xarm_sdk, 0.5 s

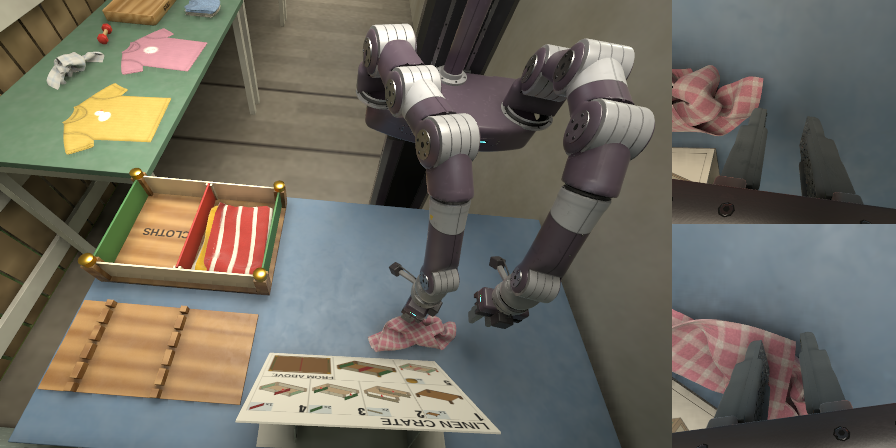R 514 -24 840, 0 -1 -100, -90 44 0, 28. L 526 134 904, 0 0 -100, 6 100 0, 30. Base. Camera 808 -234 1644, -56 -2 -83, -14 99 6
right.set_servo_cartesian([513.7, -24.1, 840.5, 179.9, -0.4, -116.1])
right.set_gripper_position(253)
left.set_servo_cartesian([525.6, 133.9, 903.5, 179.9, -0.2, 176.5])
left.set_gripper_position(268)
base.move(0.0, 0.0, 0.0)

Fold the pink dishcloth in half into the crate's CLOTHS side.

right.set_servo_cartesian([514.5, -22.5, 827.0, 180.0, -0.4, -116.1])
left.set_servo_cartesian([525.5, 133.7, 903.5, 179.9, -0.2, 176.5])
base.move(0.0, -0.2, 0.0)
